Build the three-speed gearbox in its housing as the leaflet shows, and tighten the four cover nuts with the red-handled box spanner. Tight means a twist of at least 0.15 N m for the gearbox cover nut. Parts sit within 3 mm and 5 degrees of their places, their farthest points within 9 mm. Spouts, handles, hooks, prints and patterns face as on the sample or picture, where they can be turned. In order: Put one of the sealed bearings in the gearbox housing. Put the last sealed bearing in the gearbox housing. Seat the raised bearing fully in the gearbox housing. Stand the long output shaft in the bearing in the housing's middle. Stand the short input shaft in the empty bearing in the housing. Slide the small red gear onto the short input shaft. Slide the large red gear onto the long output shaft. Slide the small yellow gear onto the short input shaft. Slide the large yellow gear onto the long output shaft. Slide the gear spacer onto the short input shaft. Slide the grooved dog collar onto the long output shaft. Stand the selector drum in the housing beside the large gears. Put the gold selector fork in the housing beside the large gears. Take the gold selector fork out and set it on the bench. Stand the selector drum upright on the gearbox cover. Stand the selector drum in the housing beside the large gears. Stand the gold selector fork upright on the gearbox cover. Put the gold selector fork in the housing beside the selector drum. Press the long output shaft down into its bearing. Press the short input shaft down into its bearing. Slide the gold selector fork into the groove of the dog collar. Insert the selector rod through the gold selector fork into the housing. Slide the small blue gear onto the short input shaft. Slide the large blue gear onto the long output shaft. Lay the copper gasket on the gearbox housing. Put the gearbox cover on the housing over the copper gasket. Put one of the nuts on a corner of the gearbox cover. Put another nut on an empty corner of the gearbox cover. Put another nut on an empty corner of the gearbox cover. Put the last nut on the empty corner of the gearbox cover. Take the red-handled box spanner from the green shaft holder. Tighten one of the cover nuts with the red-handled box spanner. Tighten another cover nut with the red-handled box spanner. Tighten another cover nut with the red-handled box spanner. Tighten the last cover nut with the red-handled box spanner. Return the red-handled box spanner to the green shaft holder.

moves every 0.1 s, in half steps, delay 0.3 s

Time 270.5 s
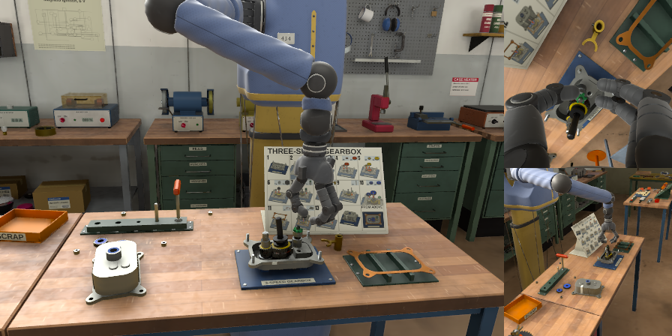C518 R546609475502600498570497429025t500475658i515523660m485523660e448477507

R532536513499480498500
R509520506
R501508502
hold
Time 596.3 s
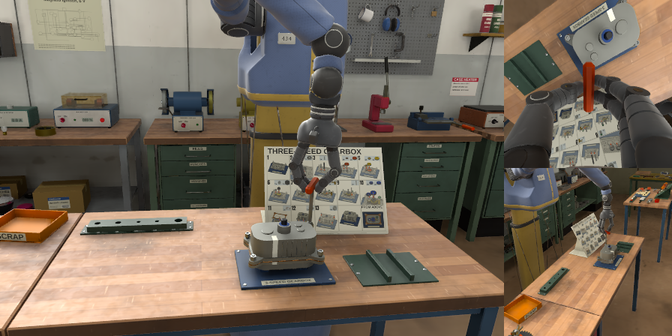C518 R544586481495600500405495532012t500483676i515517677m485518677e469428510

R502496503500396500500
R501496502500414500500e508490505
R501498502500438500500e477520494
R499504503500464500500e465538487
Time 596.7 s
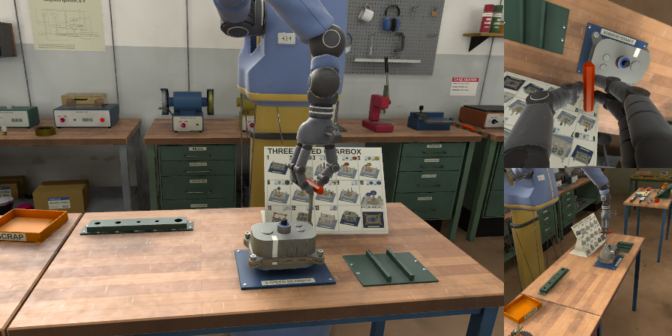C518 R544585481497600496410495457012t500483676i515517677m485518677e476419513

R499510503500486500500e472540487
R502510503e486532490
Re494518494
hold
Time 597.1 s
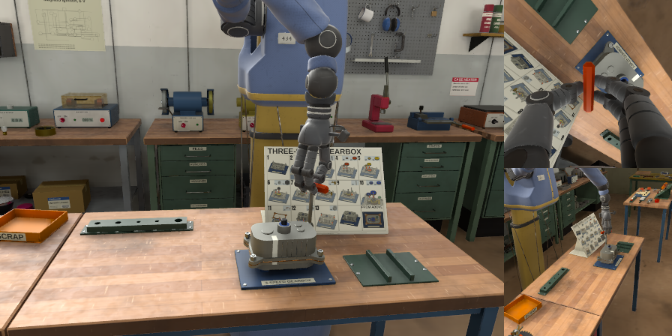C518 R543586481499600495434496425012t500483676i515517677m485518677e473420513

hold
R501498502500504500500e492514495
R501500502500524500500e468548487
R501500502500550500500e443580482
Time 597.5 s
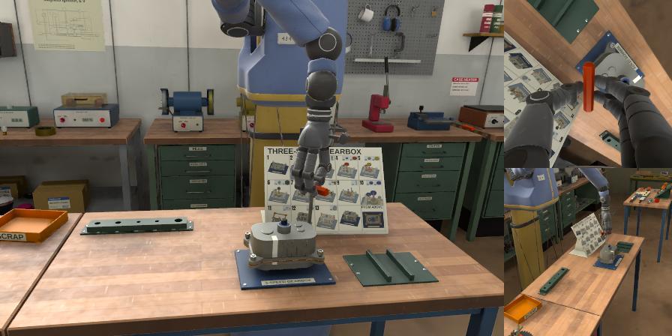C518 R544588481499600495434495425012t500483676i515517678m485518677e472423512

R498500501500576500500e451580484
R501500502500594500500
R504498502500602500500
R507496503500604500500
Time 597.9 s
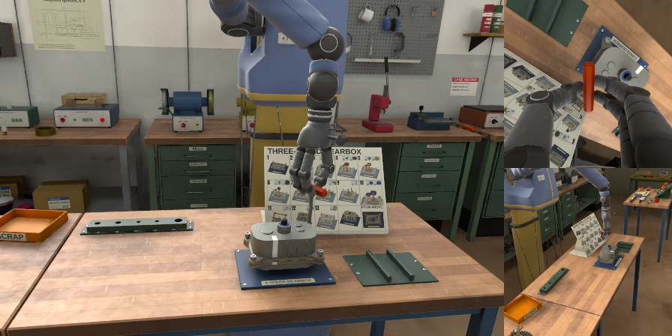C518 R544588481497600496417496444012t500483676i515517677m485518677e465431510

R504496502500602500500e487538494
R501498502498602501500
R501498502500602500500
R501498502500604500500
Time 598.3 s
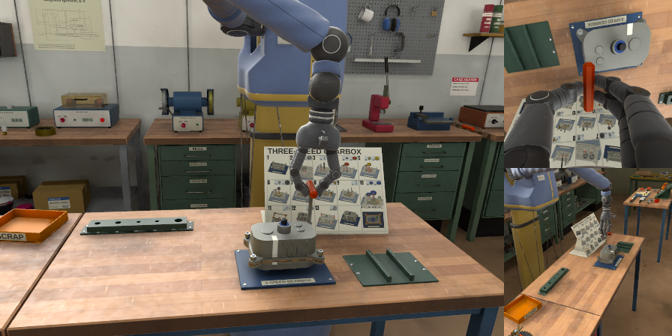C518 R544588481496600500401496516012t500483676i515517677m485518677e460442508

R501498502500602500500e482542498
R502498503500598500500e490522499
R502498503500592500500
R504496502500590500500e484526501
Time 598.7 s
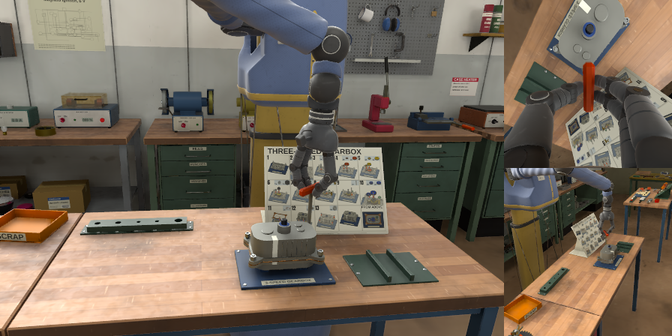C518 R544588480496600503439495579012t500483676i515517677m485518677e455450507

R501496502500592500500
R501498502500596500500
R499498503500596500500e472536504
R500498504500596500500
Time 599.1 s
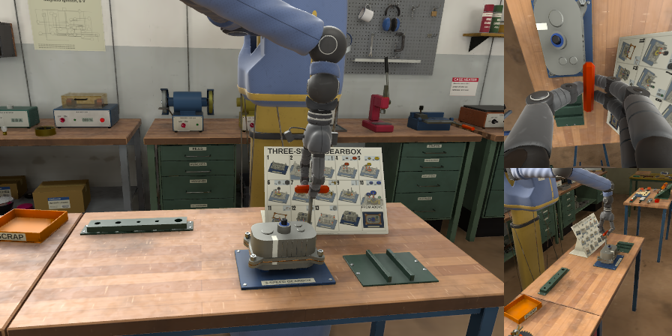C518 R544588480499600505505495600012t500483676i515517677m485518677e452455508

R502496503500598500500
R502498503500598500500e477536505
R501498502499598498500
R502498503499596498500
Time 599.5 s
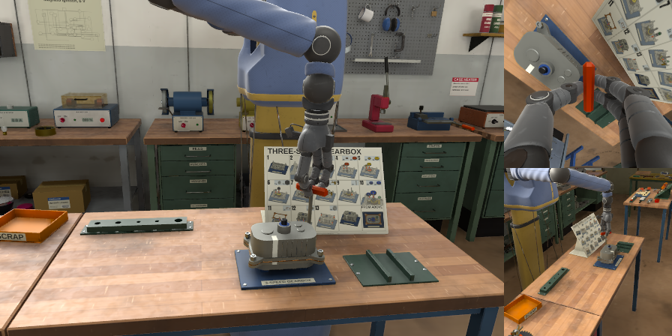C518 R544588481502600505570495571012t500483676i515517677m485518677e446462508

R502496503500594500500e483528504
R502498503500594500500
R502498503500594500500
R502496503500594500500e491524504
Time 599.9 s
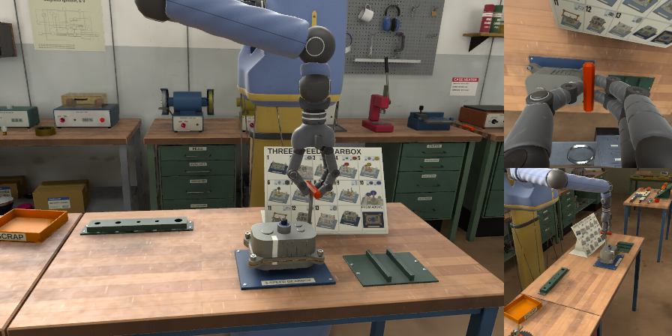C518 R544588481505600502600495507012t500483676i515517677m485518677e441469510

R502496503498596501500
R502496503498596501500e497522502
R504498502499588498500e502500499
R504498502500572500500
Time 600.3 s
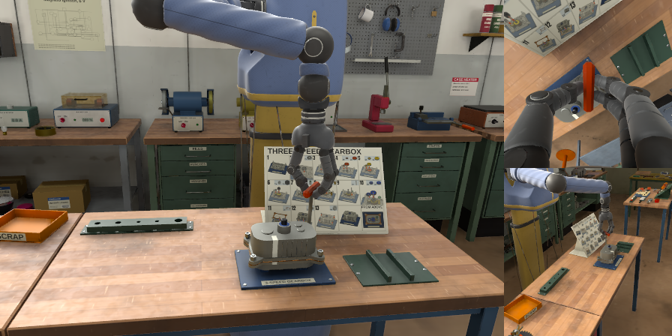C518 R543588481505600499580495441012t500483676i515517677m485518677e439475510

R502496503498548501500e513464494
R501496502498524501500
hold
hold
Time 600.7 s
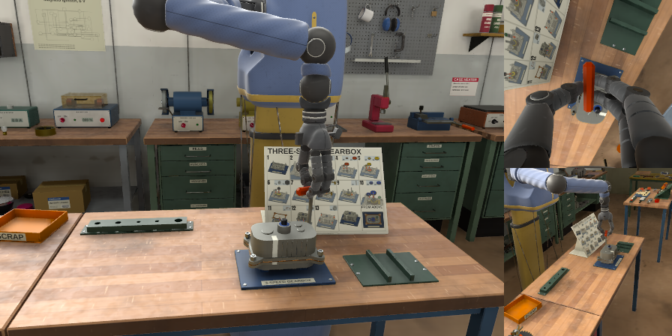C518 R544589481504600497533496406012t500483676i515517677m485518677e439476510

R501496502
R501492502500496500500e500490500
R504482502500488500500e502462499
R504478502500476500500e504452500
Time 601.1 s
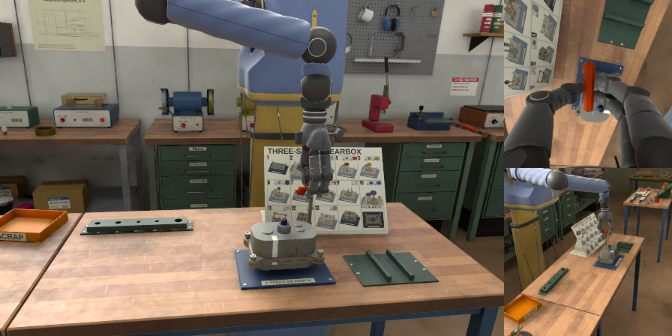C518 R544588481503600496528495404012t500483676i515517677m485518678e441471510

R502486503498464501500e503468501
R500494504498446501500e497484502
R501494502500424500500
R502496499500410500500e503480501
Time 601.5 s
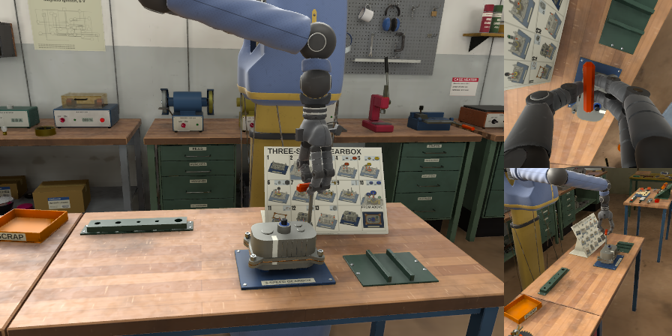C518 R544586480504600496540495408012t500483676i515517678m485518677e442464510

R501498502500406500500
R504496502500406500500e513476499
R504496502501406502500
R504496502500412500500e511494498
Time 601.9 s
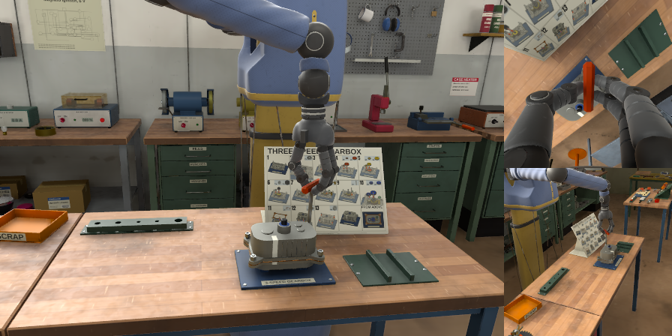C518 R543586480506600498583495445012t500483676i515517678m485518677e442460510

R501496502500414500500
R499498503500412500500
R503496501500406500500e524470496
R504496502498404501500
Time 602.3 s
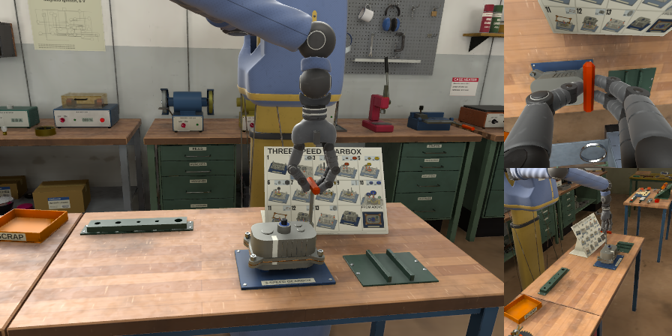C518 R544586481505600503599494510012t500483676i515517678m485518677e444455510

R504494502498402501500
R504496502498400501500e538466497
R504496502500400500500
R502496503500398500500
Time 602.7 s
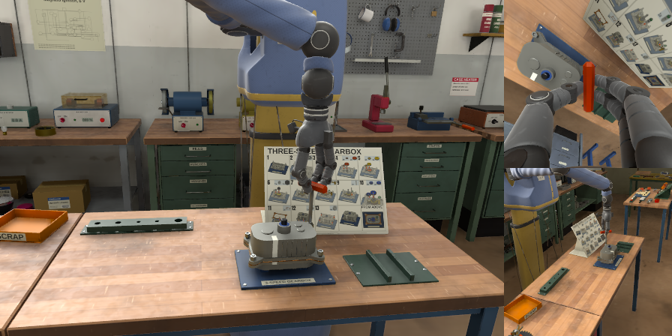C518 R544586481503600505569495572012t500483676i515517678m485518677e449450509

R500496504498398501500e540462500
R502496503498396501500
R504496502498396501500
R504496502500396500500e538464504
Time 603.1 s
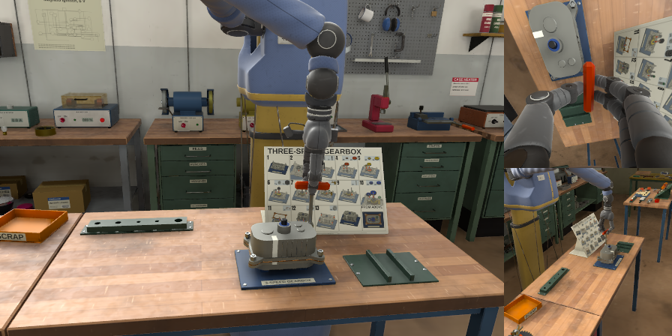C518 R544586481499600505501495600012t500483676i515517678m485518677e456442509

R504496502500398500500
R502496503498396501500e538462507
R500496504498396501500
R501496502500396500500e534464509
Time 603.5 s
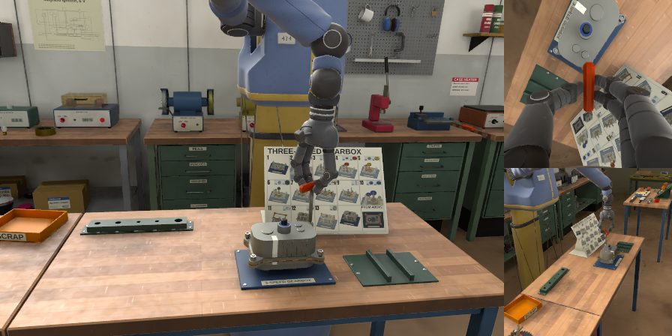C518 R544586481496600503430495572012t500483676i515517678m485518677e465433509

R502496503500398500500
R502494503498398501500
R502496503498396501500
R501496502500400500500
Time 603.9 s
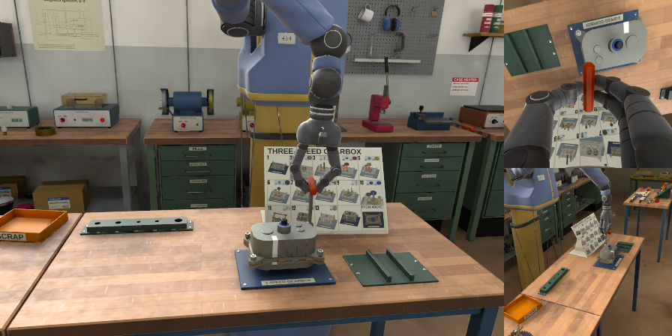C518 R544586481496600499400496502012t500483676i515517678m485518677e473424511

R499498503500422500500e496500500
R499500503500448500500e470528491
R501506502500474500500e465540487
R501510502e478536488
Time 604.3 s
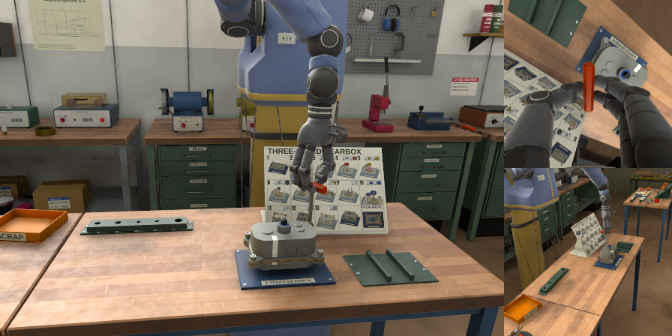C518 R544586481498600496425495434012t500483676i515517678m485518677e478416514

R502508503e490526492
hold
hold
hold
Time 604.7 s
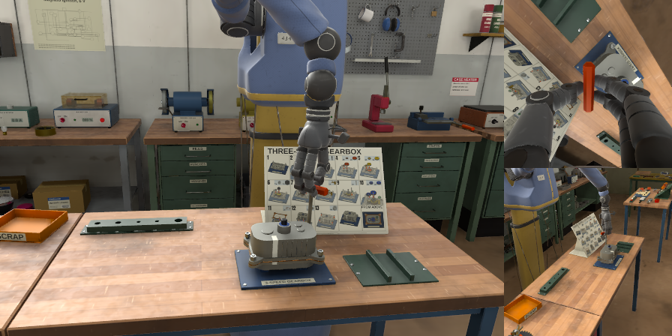C518 R543588481499600495437496422012t500483676i515517678m485518677e473422512

R502498503500524500500e465548487
R501500502500552500500e437586479
R497502499500576500500
R501502502500594500500
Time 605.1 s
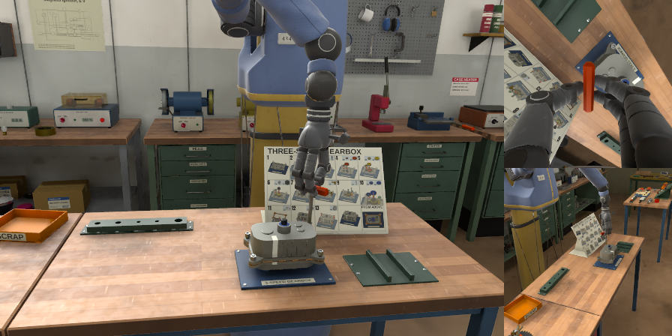C518 R544588481499600495436495424012t500483676i515517678m485518677e472422512

R507498503500602500500
R505498504501602502500
R502498503501602502500
R501496502500602500500
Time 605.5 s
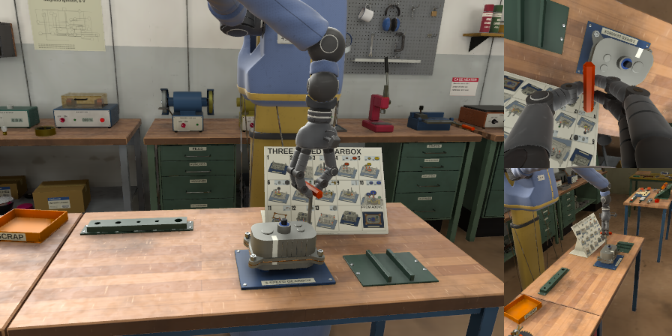C518 R543588481496600497404496474012t500483676i515517678m485518677e462436509

R500498500500602500500e479538497
R501498502500602500500
R502498503500602500500
R501498502500598500500e483532499
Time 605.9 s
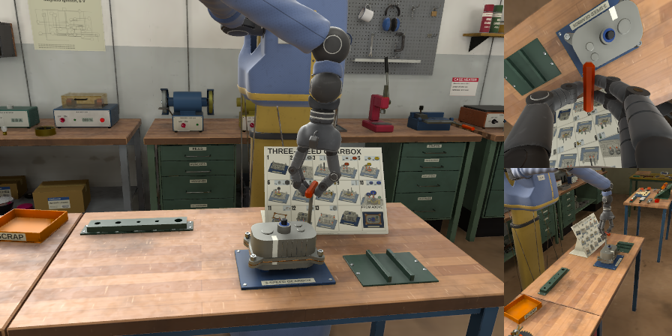C518 R544588480495600501412495548012t500483676i515517677m485518677e458445508

R501498502500592500500e488518500
R504496502500590500500
R502496503500594500500
R499498503500598500500e473538503
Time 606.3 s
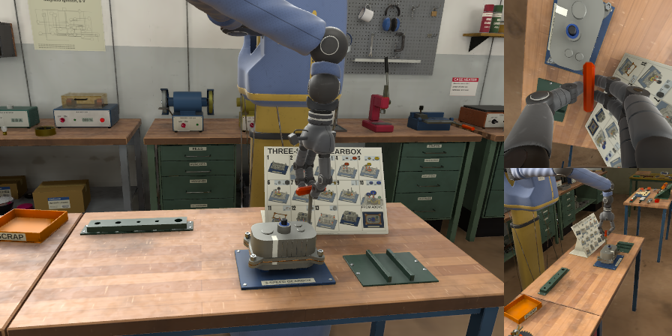C518 R544588480497600504468495595012t500483676i515517677m485518677e454452507

R501498502500600500500
R502498503500600500500
R502496503500598500500e470536505
R502498503500596500500
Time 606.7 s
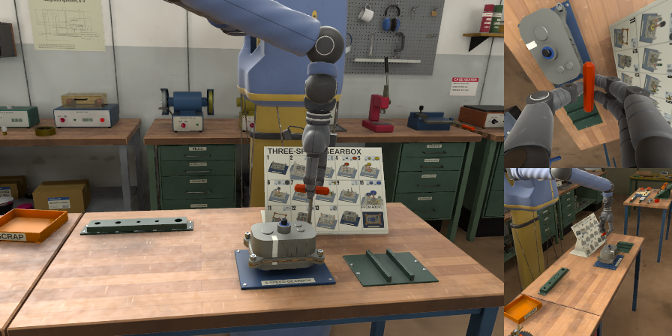C518 R544588480500600505537495593012t500483676i515517677m485518677e449458508

R501498502500598500500e477530505
R502498503499596498500
R502498503499594498500
R502496503500594500500e486528504
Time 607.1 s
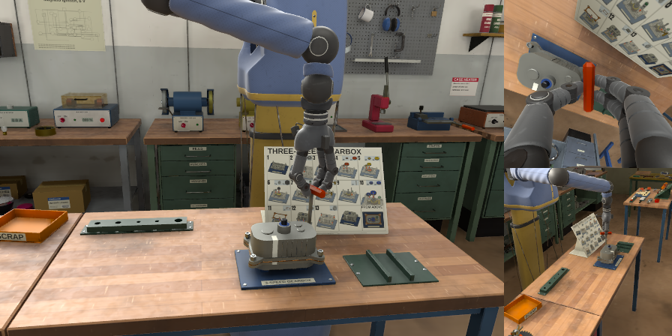C518 R544588481504600504590495543012t500483676i515517677m485518677e444466509

R502498503500596500500
R502498503500594500500
R502498503500594500500e492526503
R501496502498594501500
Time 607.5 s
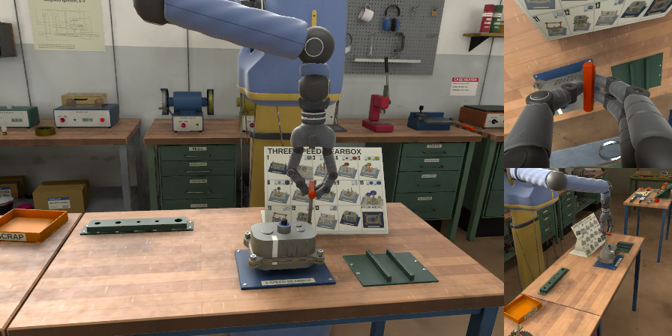C518 R544588481505600501596495474012t500483676i515517678m485518677e440472510

R502496503500588500500e504498500
R504494502499574498500
R504496502498552501500e513466494
R502502506498524501500
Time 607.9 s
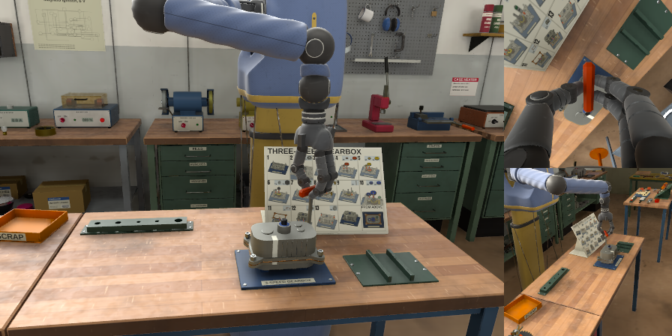C518 R544589481504600498556495418012t500483676i515517678m485518677e439477511

R503494501
hold
R501496502500500500500
R501492502500496500500
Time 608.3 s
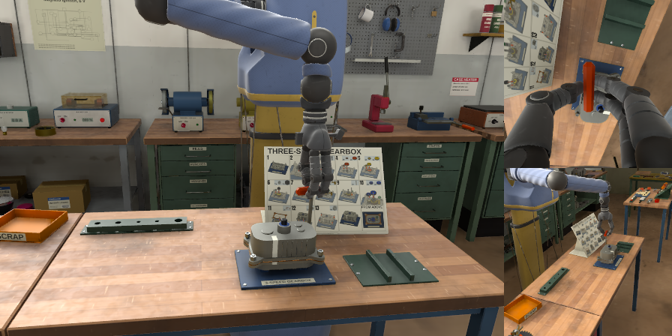C518 R544589481503600496528495404012t500483676i515517678m485518677e441471510

R501482502500486500500
R502480503500474500500e509450499
R502486503500462500500e509442499
R501492502500444500500e507464500
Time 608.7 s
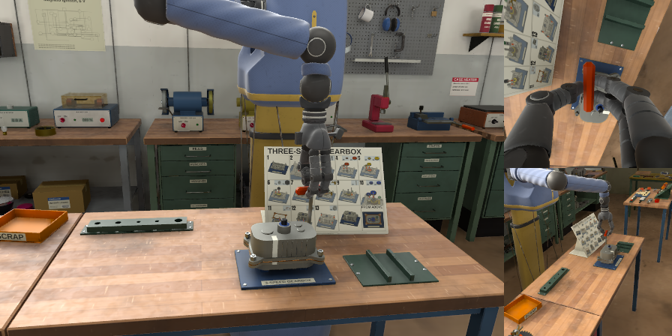C518 R544588480504600496530495405012t500483676i515517678m485518677e440471510

R501498502500422500500e503484501
R500496500500410500500
R501496502500406500500e507476500
R502496503500406500500
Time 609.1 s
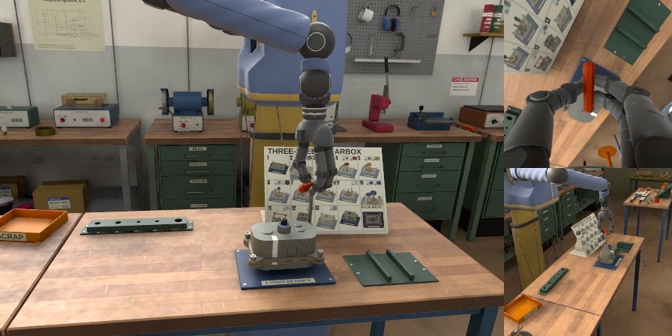C518 R544586481505600498562495421012t500483676i515517678m485518677e442462510

R504496502500410500500
R504496502500412500500e512494497
R503496501500412500500
R501498502500408500500
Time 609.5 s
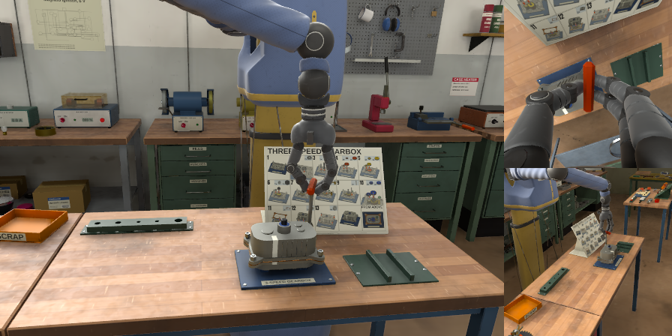C518 R543586481506600501598495479012t500483676i515517678m485518677e443457510

R501496502500404500500e528472496
R504496502500400500500
R504494502498400501500e534462497
R503498505498402501500
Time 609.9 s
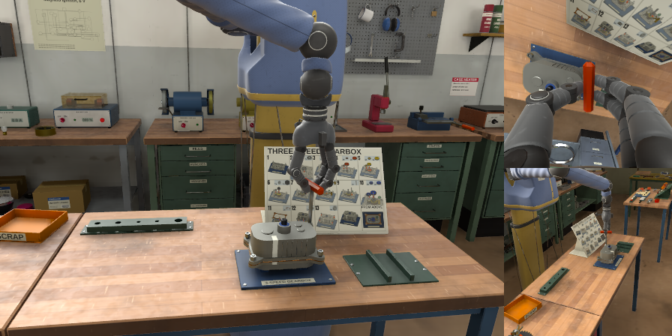C518 R543586480504600505589494544012t500483676i515517678m485518677e446454509

R504496502500400500500e535464499
R504496502500400500500
R501494502500398500500e536462501
R502496503500398500500
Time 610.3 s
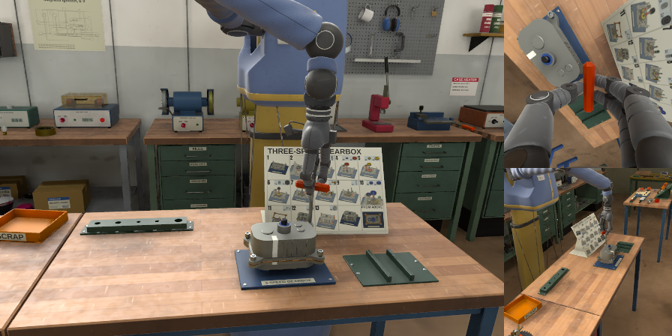C518 R544586481500600506535495593012t500483676i515517678m485518677e454445509

R504496502500396500500e540462503
R502498503500396500500
R502496503499396498500e535462506
R502496503499396498500
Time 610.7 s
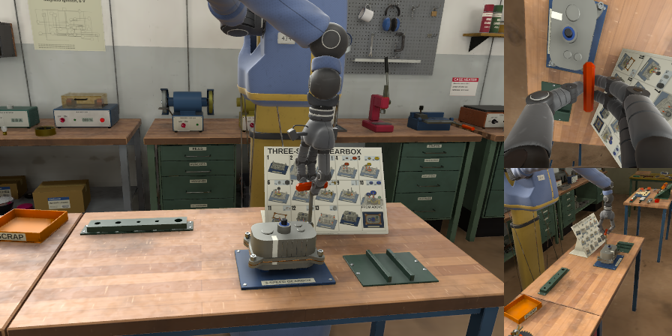C518 R544586481497600505460494592012t500483676i515517678m485518677e462437509

R502496503498396501500
R502496503498398501500e534466509
R502496503500396500500
R501494502500396500500e528466510
